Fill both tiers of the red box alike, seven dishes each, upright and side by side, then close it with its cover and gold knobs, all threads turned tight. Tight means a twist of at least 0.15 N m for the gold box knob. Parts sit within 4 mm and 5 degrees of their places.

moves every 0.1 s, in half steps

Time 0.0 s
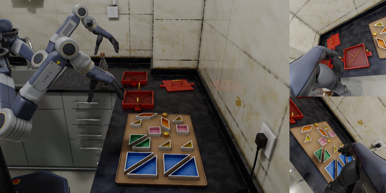C526 R462602452500600500594500535096t515488623i521606624m504606625r487607622l472604602e394603405 L449588561500600500406500465096t515512623i521394624m504394625r487393622l472396602e380590521

R497498501 L497498501
hold
Ri501500500r500489501l500498501
Ri502500500m501500500r500458494l502476507
Ri502500500m502500500r502437467l506446496
Rm502500500r503450448l507439468
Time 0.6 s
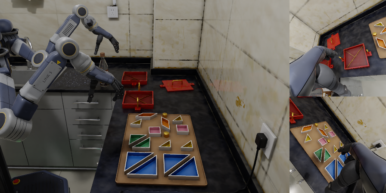C526 R462602452500600500594500535096t515488623i523605624m505606625r488562613l474576609e394603405 L449588561500600500406500465096t515512623i521394624m504394625r487393622l472396602e380590521

Rl505462455
Rl501489465
Rl500500486
Rt500501500i500498501m500499500r500501495l500501494
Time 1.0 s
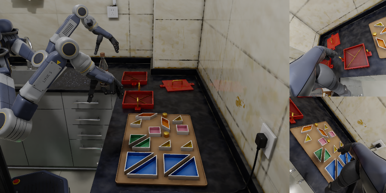C526 R462602452500600500594500535096t515488623i523606624m506606625r490539571l478538563e394603405 L449588561500600500406500465096t515512623i521394624m504394625r487393622l472396602e380590521

R501508498501502498500t500509501i500488501m500491500
R507526492502506494500t500511501i500486501m500488500
R518550483503512491500t500514501i501489500m500488500
R527574475503518486500t500512500i501490500m500488500
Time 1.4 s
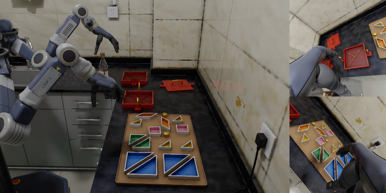C526 R464608450503600502595496530078t515499624i523591626m506595625r490540566l478539560e391609406 L449588561500600500406500465096t515512623i521394624m504394625r487393622l472396602e380590521

R533588471504522482500t500513500i500489500m500488500
R536594470504522482500t500513500i500489500m500488500e445576526
R537598471502522482500t500512500i500489500m500488500e444572534
R536600470503524480500t500510500i500488500m500488500e447572545
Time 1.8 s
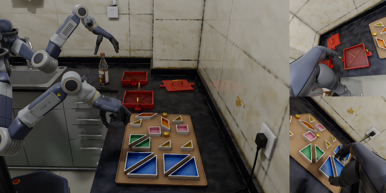C526 R473628443516599503598484514048t515515624i524578626m506580625r490540566l478539560e379625412 L449588561500600500406500465096t515512623i521394624m504394625r487393622l472396602e380590521

R532598475500524481500t500509500i500487500m500488500e450570553
R527596477500522481500t500509500i500487500m500488500e455562557
R518582483499518483500t500510500i500493500m500488500e462548550
R510560491499514489500t500510500i500494500m500494500
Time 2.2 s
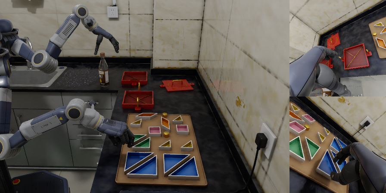C526 R480649438529596500596471499022t515526625i524563626m506564626r490540566l478539560e369638423 L449588561500600500406500465096t515512623i521394624m504394625r487393622l472396602e380590521

R503534497498508493500t500504500m500495500
Rt500504500
R497500501t500502499i500497499m500498499
Rt500508498i499496498m500496498r500500498l500501498
